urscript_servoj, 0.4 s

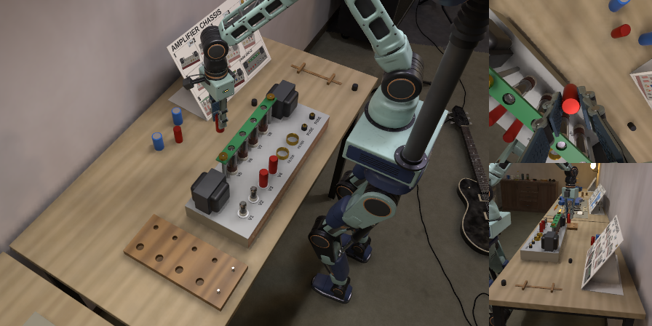R joints -15 32 22 96 -15 55 -22, 469 266 1025, 1 0 -100, 90 -43 1, 26. Torso joints 416. Base. Camera -102 1049 2040, 32 -52 -79, -85 -52 0
servoj([-0.2574, 0.5540, 0.3912, 1.6811, -0.2573, 0.9523, -0.3772])
rq_move(206)
set_torso([0.416])
set_base([0.000, 0.000, 0.0000])

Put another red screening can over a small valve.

servoj([-0.3448, 0.3917, 0.4089, 1.7739, -0.1773, 1.0173, -0.1363])
rq_move(221)
